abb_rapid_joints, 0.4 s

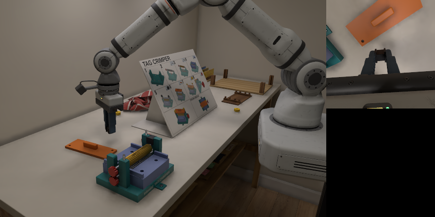R joints -20 47 83 0 50 -33, 646 215 67, 0 0 -100, 80 -60 0, 21. Torso joints 481. Base. Camera 236 951 437, 28 -90 -34, -95 -30 2
MoveAbsJ [-20.1,46.5,83.5,0.1,49.9,-33.1], vmax, fine, tool0;
g_MoveTo 20.6;
Set_torso [481.4];
Set_base [0.0,0.0,0.0];

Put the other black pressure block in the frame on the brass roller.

MoveAbsJ [-26.4,43.4,85.7,0.2,50.8,-8.8], vmax, fine, tool0;
g_MoveTo 0.0;
